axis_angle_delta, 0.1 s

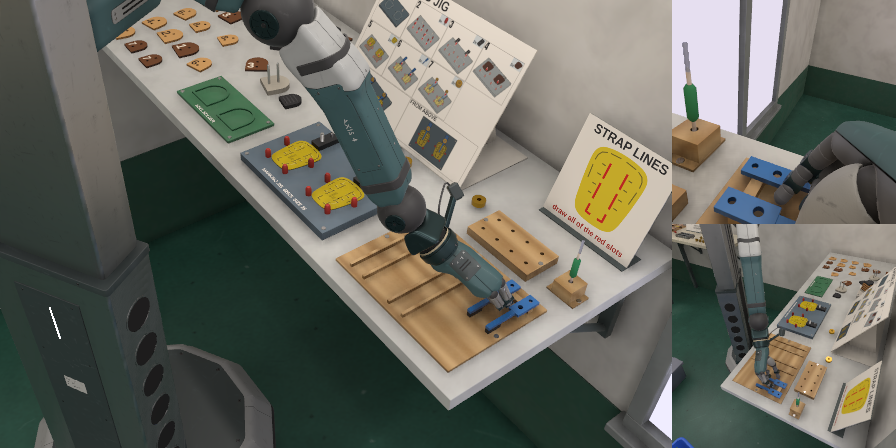R 157 -671 846, 47 -27 -84, -50 -86 0, 16, tips 15 25 124, 15 69 125, 6 43 74. Base. Camera -783 -787 1823, 68 29 -67, 41 -91 2

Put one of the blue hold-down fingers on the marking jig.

position: -0.1 -0.1 -0.2; rotation: -0.71 -0.54 0.45 0.2; gripper: 1.6; thumb: 0.0 0.0 0.0; index: 0.0 0.0 0.0; middle: 0.0 0.0 0.0
base: 0.0 0.0 0.0
